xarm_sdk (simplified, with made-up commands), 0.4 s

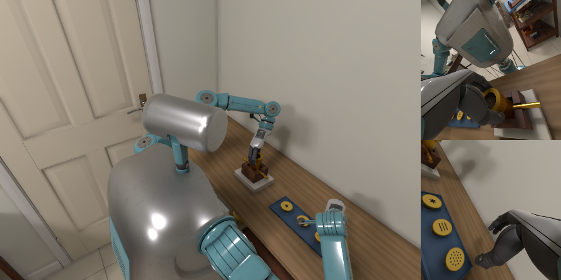R 518 -273 936, 33 -2 -95, 87 39 29, 65, tips 15 7 125, 21 87 126, 4 87 125. L 515 117 959, 0 0 -100, 89 45 0, 51, tips 15 -14 124, 22 -79 125, 4 -80 126. Base. Camera -109 -479 1676, 44 68 -59, 83 -56 -3
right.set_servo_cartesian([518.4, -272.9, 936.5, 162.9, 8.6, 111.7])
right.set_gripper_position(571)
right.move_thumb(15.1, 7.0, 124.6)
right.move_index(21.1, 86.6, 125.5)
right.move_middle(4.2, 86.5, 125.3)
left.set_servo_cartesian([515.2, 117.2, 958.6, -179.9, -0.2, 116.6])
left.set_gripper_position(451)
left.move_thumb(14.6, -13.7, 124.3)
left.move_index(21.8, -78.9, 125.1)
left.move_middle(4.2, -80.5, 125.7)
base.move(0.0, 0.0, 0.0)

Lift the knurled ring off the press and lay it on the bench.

right.set_servo_cartesian([518.0, -273.0, 936.6, 162.9, 8.5, 111.6])
right.set_gripper_position(572)
right.move_thumb(15.3, 6.7, 124.6)
right.move_index(21.1, 87.0, 124.8)
right.move_middle(4.2, 86.7, 125.4)
left.set_servo_cartesian([514.1, 120.9, 993.7, -180.0, 0.2, 112.3])
left.set_gripper_position(321)
left.move_thumb(16.4, -47.1, 115.7)
left.move_index(20.5, -57.7, 120.6)
left.move_middle(4.8, -68.3, 123.1)
base.move(-0.1, -0.1, 0.0)
